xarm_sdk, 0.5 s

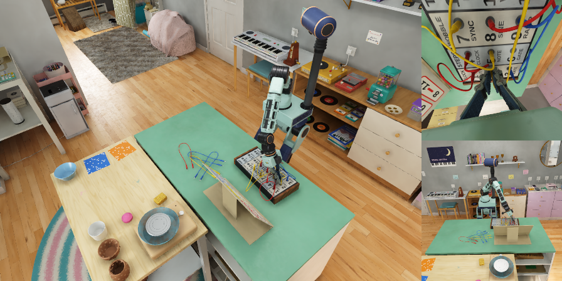R 458 407 83, -7 41 -91, -99 -16 0, 7. Base. Camera 1296 1012 1342, -40 -61 -68, -81 59 -6
arm.set_servo_cartesian([457.9, 406.7, 83.3, 179.7, 24.9, -80.8])
arm.set_gripper_position(46)
base.move(0.0, 0.0, 0.0)

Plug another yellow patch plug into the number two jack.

arm.set_servo_cartesian([457.3, 404.5, 86.2, 179.7, 24.8, -80.7])
arm.set_gripper_position(115)
